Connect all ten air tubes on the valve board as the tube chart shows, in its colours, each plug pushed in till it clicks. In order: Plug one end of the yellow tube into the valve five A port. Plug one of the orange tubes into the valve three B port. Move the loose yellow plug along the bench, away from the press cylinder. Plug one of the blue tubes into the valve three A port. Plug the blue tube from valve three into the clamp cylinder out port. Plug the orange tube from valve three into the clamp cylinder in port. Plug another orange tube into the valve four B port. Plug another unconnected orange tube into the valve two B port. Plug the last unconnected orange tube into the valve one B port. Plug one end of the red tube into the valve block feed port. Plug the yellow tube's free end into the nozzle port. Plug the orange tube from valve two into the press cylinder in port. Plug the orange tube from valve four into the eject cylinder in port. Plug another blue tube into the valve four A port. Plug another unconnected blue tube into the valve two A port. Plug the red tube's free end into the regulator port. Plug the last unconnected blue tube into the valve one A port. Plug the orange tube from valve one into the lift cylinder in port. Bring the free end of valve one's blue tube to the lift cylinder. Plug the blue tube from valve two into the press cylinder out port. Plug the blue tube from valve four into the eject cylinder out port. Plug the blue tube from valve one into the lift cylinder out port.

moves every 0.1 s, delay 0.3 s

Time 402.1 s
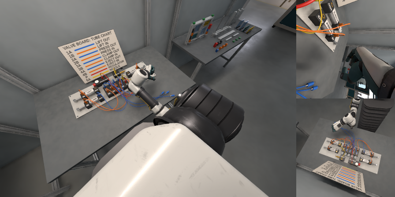C560 R515638371567571522470499595010t517529607i518565607m506543574r490540566l478539559e543626281 E455560

R546528475499507505500
R542534477499506504500
R535538480499505503500
R528537484499505502500
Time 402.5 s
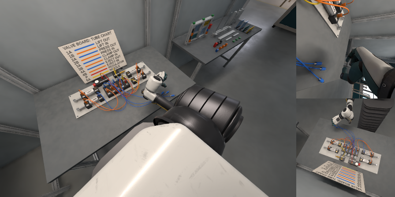C560 R534645360564576514479499598010t517529607i518565607m506543574r490540566l478539559e571616277 E455560

R518532489499503502500
R511525493
R504514497
hold
